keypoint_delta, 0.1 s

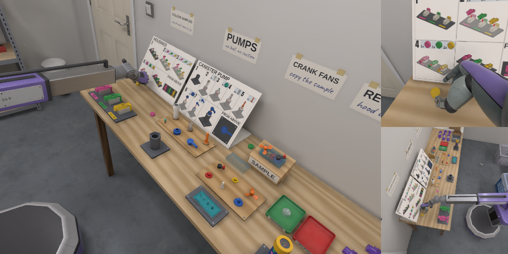R -262 703 1300, -32 79 53, 86 0 51, 22, tips 15 20 122, 15 76 123, 6 37 87, -8 31 78, -18 32 70. Base. Camera 745, 6 63 78, 100 -10 0

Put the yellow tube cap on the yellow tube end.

R492519512496500497504499502t500500500i500500500m500500500r500500499l500501500 B500500500
